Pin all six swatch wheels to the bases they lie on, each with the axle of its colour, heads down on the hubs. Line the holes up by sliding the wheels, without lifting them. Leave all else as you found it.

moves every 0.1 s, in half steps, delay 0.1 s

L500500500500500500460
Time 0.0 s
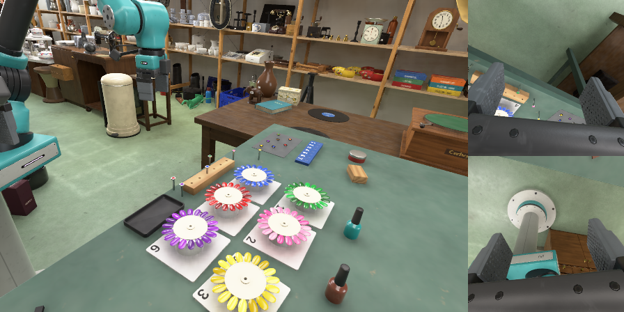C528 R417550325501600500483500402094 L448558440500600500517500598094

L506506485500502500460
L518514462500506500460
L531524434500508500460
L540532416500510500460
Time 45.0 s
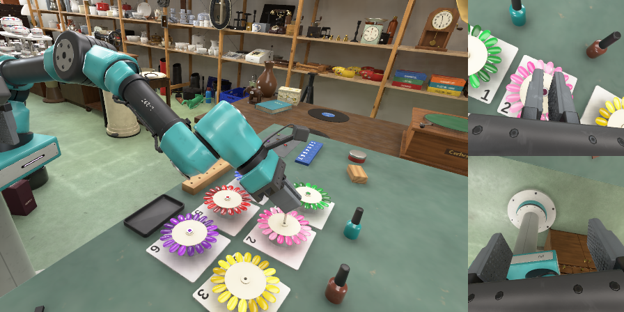C528 R417550325501600500483500402094 L537581348572566478471500404011

L500506500
L500508500
hold
hold
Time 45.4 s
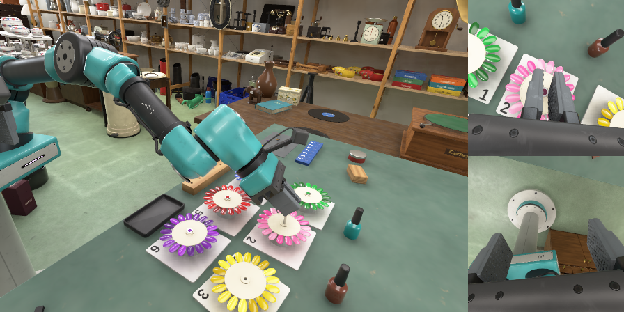C528 R417550325501600500483500402094 L537582348572566478471500404011

hold
L499500498
hold
L499500498
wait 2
L500504500
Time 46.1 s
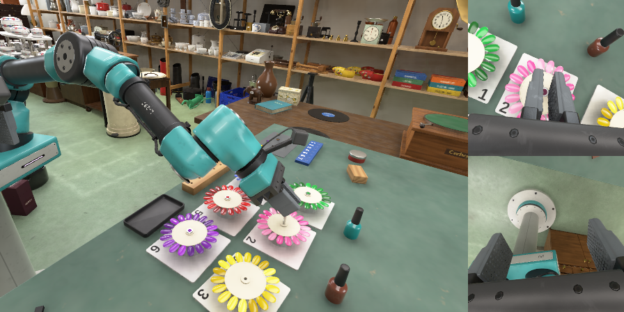C528 R417550325501600500483500402094 L537582348572565478471500404011

L500506500
L500508500
hold
hold
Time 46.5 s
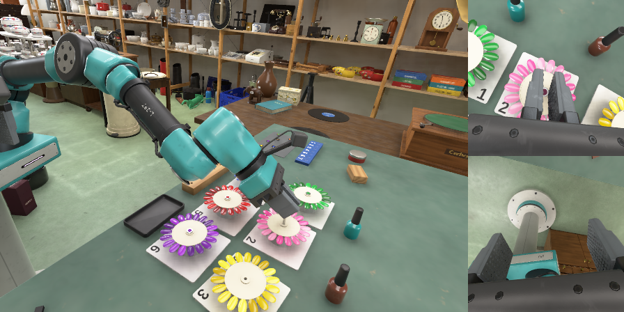C528 R417550325501600500483500402094 L537583348572566478471500404011

hold
L500510500
L500520500
L500524500
L500520500
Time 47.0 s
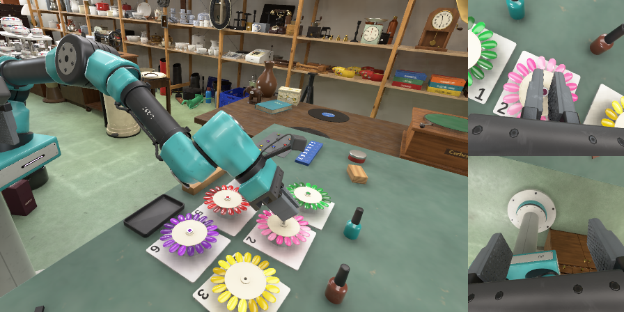C528 R417550325501600500483500402094 L537586348572566478471500404011

L500514500
L500508500
hold
L500502500500500500514
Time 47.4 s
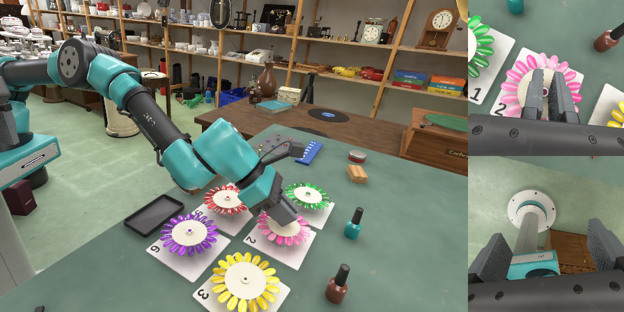C528 R417550325501600500483500402094 L537589348572565478471500404011

hold
hold
hold
hold
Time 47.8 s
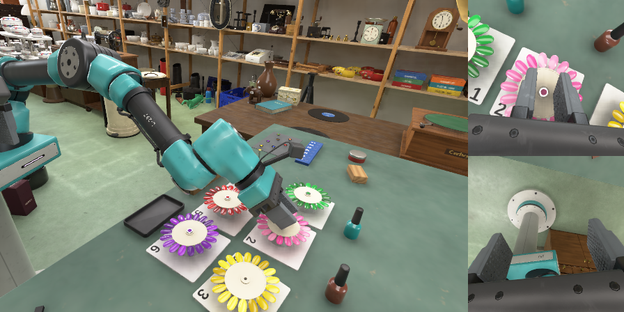C528 R417550325501600500483500402094 L537589348572565478471500404025

hold
R494500479 L500478516
R486500457 L499458537500498500500
R483500454 L498462571500492500500
R486500460 L495484602500488500500
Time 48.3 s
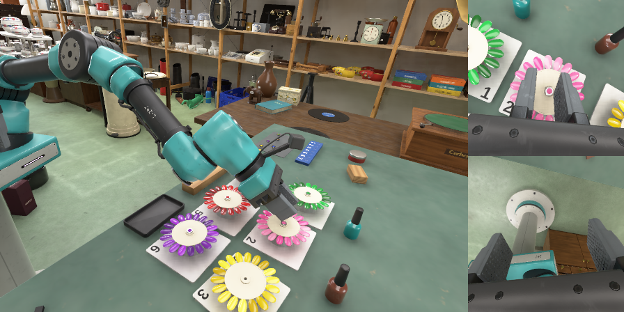C528 R415550321501600500483500402094 L536584352573565478471500404025

R491500476 L494494623500486500500
L494500626500486500500
L495500630498486501500
L494502632500486503500
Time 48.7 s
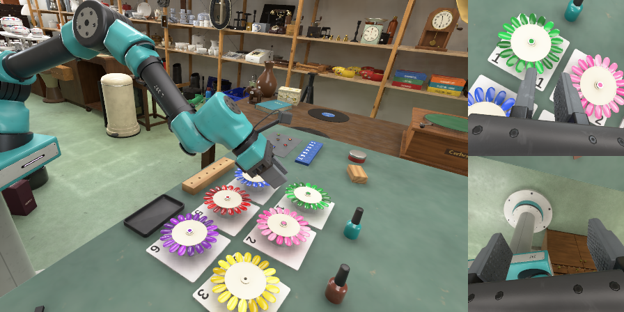C528 R413550315501600500483500402094 L535582377575565486481500402025

L495500630501484502500
L495500633500484500500
R502500499 L494500623500486500500
L495500620500486500500
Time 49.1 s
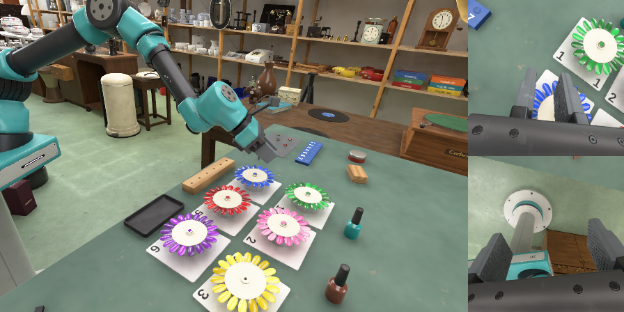C528 R414550315501600500483500402094 L534582405576565495493500400025

L497504601500488500500
L498508579500490500500
L497514559501492502500
L497516541
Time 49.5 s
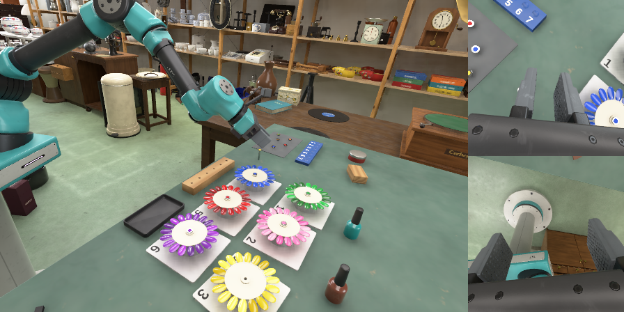C528 R414550315501600500483500402094 L532583427576565502502500400025

L498512520498498501500
hold
hold
hold
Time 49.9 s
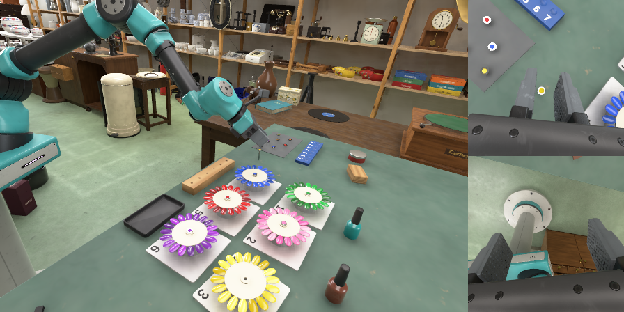C528 R414550315501600500483500402094 L532585433575566503504500400025

L504514502
L505528503
L503530503
L500520500
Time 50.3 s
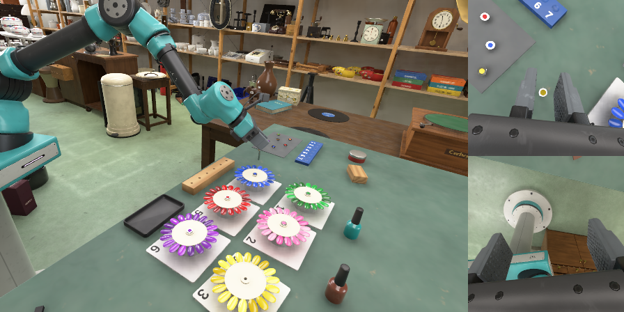C528 R414550315501600500483500402094 L533589433575566503504500400025

L500510500
L500506500
hold
hold
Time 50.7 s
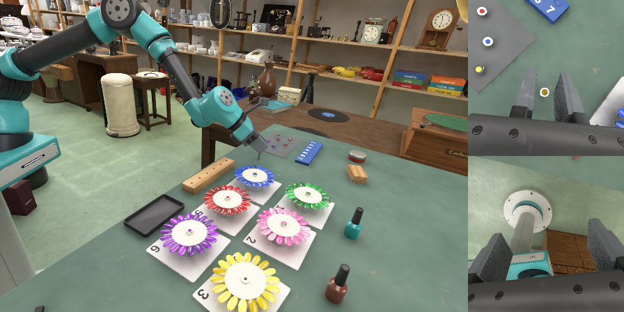C528 R414550315501600500483500402094 L533591433575566503504500400025

L500500500500500500475
hold
hold
hold
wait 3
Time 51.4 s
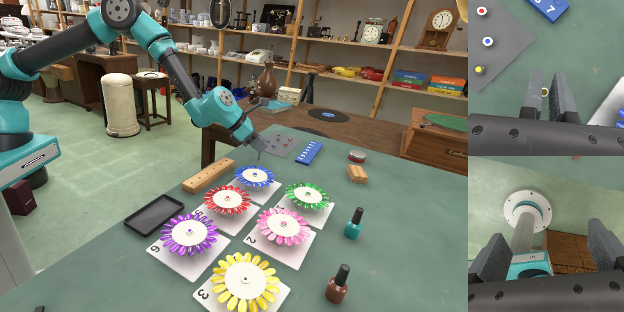C528 R414550315501600500483500402094 L533591433575566503504500400012

hold
L500498500
L500490500
L500478500
L500462500
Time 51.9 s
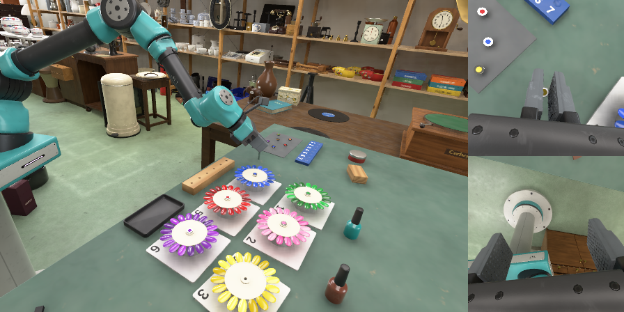C528 R414550315501600500483500402094 L533590433575566503504500400011

L500450500
L500452500
L500458500
L500476500
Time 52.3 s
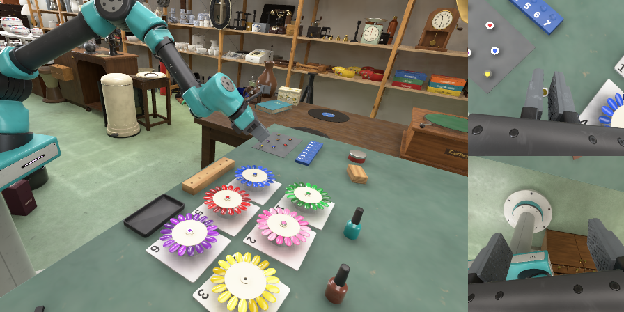C528 R414550315501600500483500402094 L533581434575566503504500400011

L500492500
hold
hold
L497500474502502499500
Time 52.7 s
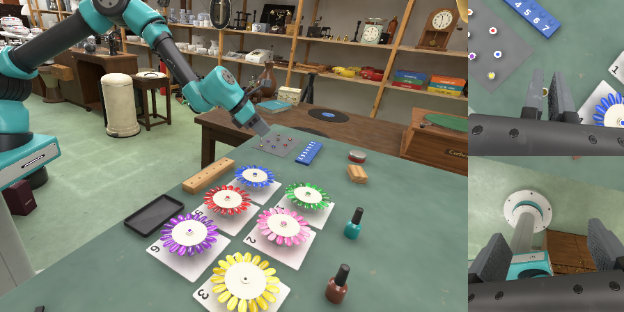C528 R414550315501600500483500402094 L533578433575566503504500400011

L491500445502506499500
L488500419500510500500
L486500403498512501500
L482500389500514500500
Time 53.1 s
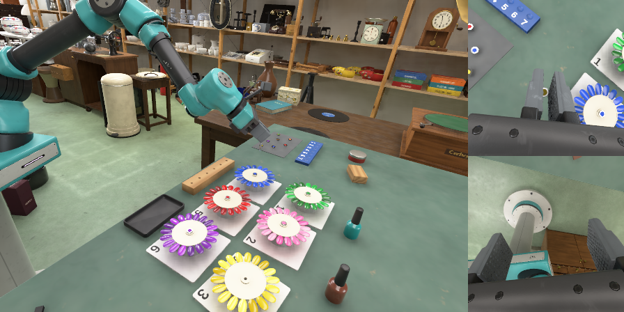C528 R414550315501600500482500402094 L531578420575566499499500400011

L481498381500514500500
L482500380500514500500
L482500380500516500500
L481500379500516500500
